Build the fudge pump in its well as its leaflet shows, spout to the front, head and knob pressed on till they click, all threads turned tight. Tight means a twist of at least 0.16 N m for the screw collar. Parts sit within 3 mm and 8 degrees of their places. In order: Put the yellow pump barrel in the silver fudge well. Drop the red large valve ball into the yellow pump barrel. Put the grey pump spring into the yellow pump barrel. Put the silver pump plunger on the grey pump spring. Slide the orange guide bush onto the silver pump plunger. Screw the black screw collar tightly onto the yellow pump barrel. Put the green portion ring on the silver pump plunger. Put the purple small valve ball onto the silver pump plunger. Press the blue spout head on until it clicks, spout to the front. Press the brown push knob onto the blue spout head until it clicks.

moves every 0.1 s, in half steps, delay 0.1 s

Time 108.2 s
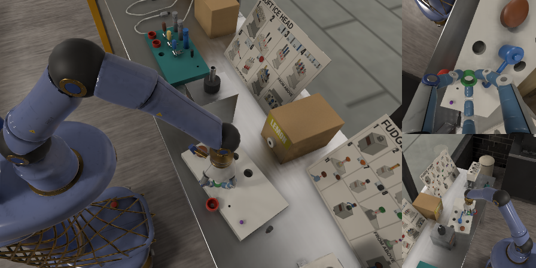C558 R517694329500600500590500544026t500479646i518510646m481511646e452582333

R499418557499498501500
R499422562
R499428568
R499432571501498501500
R499434574
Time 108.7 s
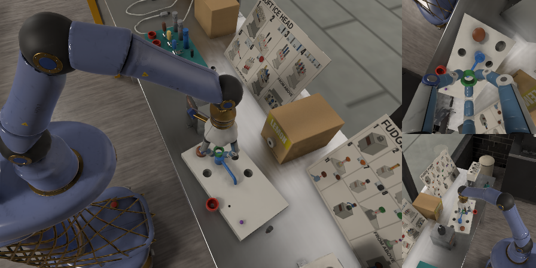C558 R516671345500600500589500545026t500479646i518510646m481511646e442576339

R499436576500498500500
R499440579500498500500
R501444581
R499446582501498501500
R499450585
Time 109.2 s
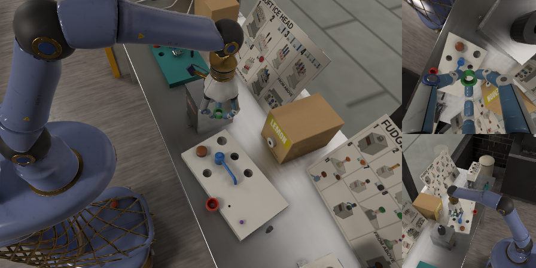C558 R516654366500600500588500547026t500479646i518510646m481511646e439574346

R500454588500498500500
R498460589
R498472586500498500500
R499484576i488492494
R500494555
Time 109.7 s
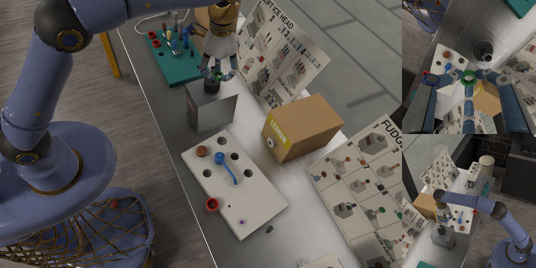C558 R516642390500600499587500549026t500479646i517510646m481511646e443579355

R499500533
R499500516
hold
hold
hold
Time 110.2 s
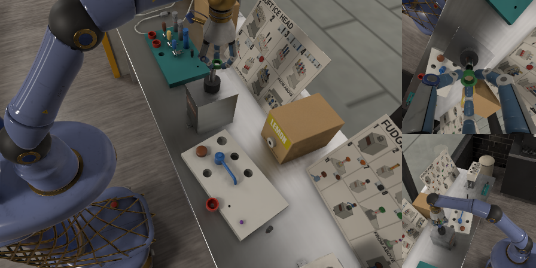C558 R516641399500600499587500549026t500479646i518510646m481511646e445582360

R501500499
hold
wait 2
R497502500
R494504503
R493504504
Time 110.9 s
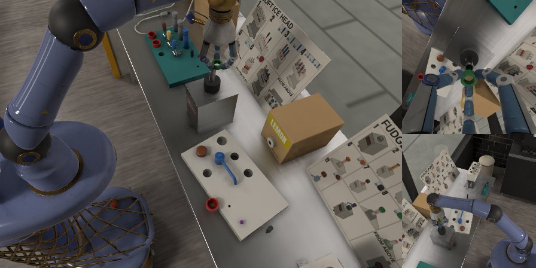C558 R516641399500600499587500549026t500479646i518510646m481511646e445582360

R493506504
R493508504
R493506504
R493506504
R496508504
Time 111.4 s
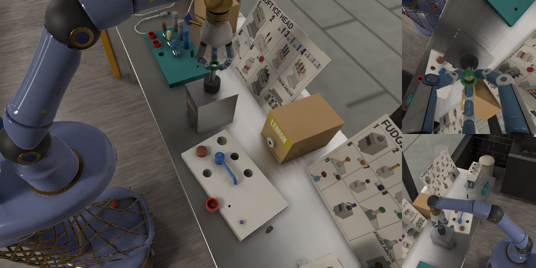C558 R514643400500600499587500549026t500479646i518510646m481511646e444581360

R499510501
R500510500501500501500
R499510499
hold
hold
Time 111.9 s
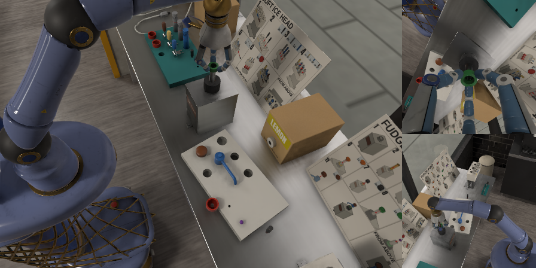C558 R513646401500600500587500549026t500479646i518510646m481511646e444581360

R500500500
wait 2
R500506500
R500514500
R500524500
R500534500500500497500
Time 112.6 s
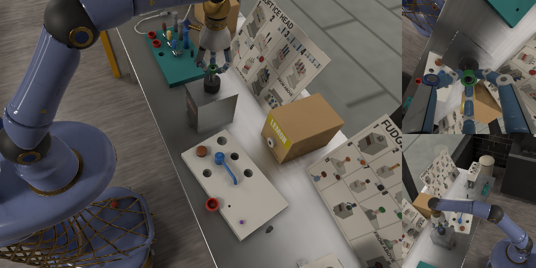C558 R513647401500600500587500549026t500479646i518510646m481511646e444581360

R500536500
R499532501
R501524501
R500516500
R499508499
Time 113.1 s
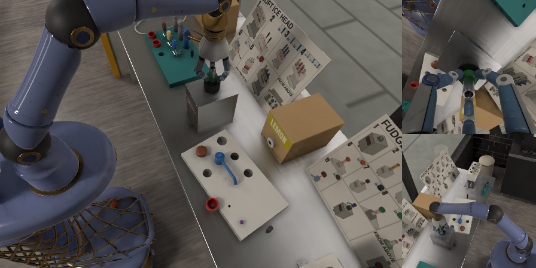C558 R513657401501600500587499549026t500479646i518510646m481511646e444582360

R500502500
hold
R500500500
Rt500510496i488492494m513493494
Rt500505498i492494496m509495496
Rt500491503i508504503m493504503
Rt500464507i526515506m475515506
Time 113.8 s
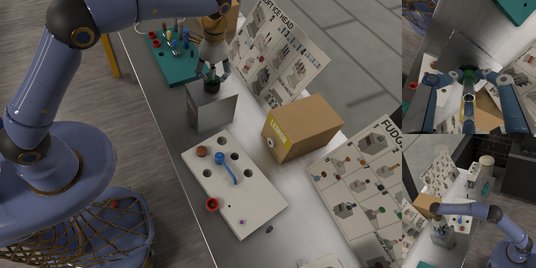C558 R513658401501600500587499549026t500479646i518510646m481511646e444582360

Rt500447502i541525504m459524503
Rt500451498i544526498m460523500
Rt500471494i532519494m471517495
Rt500487496m482511495
hold
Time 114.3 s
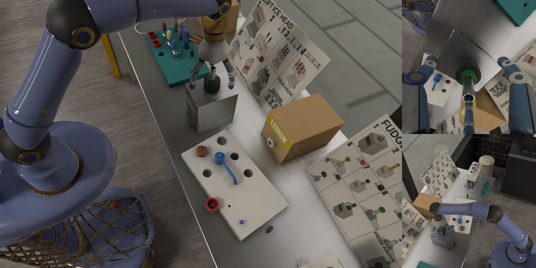C558 R513658401501600500587499549123t500427649i559534651m443533651e444582360

hold
R500488500t500513500i495497500m505497500
R500472500t500517500i490494500m510494500
R500448497t500513500i490494500m510494500
R501430493500498500500t500506499i490494499m509495499
